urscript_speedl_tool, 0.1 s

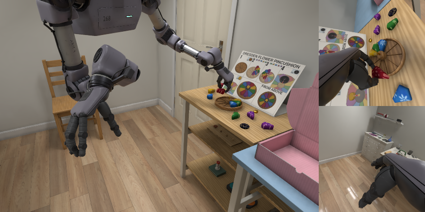R -154 312 424, 21 93 -29, -61 -10 -79, 96, tips 15 -12 123, 26 105 124, 5 106 125, -16 106 122, -40 102 103. L 390 488 1183, 5 96 28, -77 -14 62, 14, tips 15 -26 124, 22 -66 125, 5 -45 63, -12 -43 55, -28 -40 51. Base. Camera 566, -1 45 89, 100 1 0

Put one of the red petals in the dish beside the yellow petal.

speedl(in_tool([0.000, 0.000, 0.000, 0.00, 0.00, 0.00]), a=5) # right
rq_move(0) # right
set_thumb([0.000, 0.000, 0.000]) # right
set_index([0.000, 0.000, 0.000]) # right
set_middle([0.000, 0.000, 0.000]) # right
set_ring([0.000, 0.000, 0.000]) # right
set_little([0.000, 0.000, 0.000]) # right
speedl(in_tool([-0.008, -0.081, -0.002, 0.11, -0.12, -0.72]), a=5) # left
rq_move(255) # left
set_thumb([0.000, 0.000, 0.000]) # left
set_index([0.000, 0.000, 0.000]) # left
set_middle([0.000, 0.000, 0.000]) # left
set_ring([0.000, 0.000, 0.000]) # left
set_little([0.000, 0.000, 0.000]) # left
set_base([0.000, 0.000, 0.00])
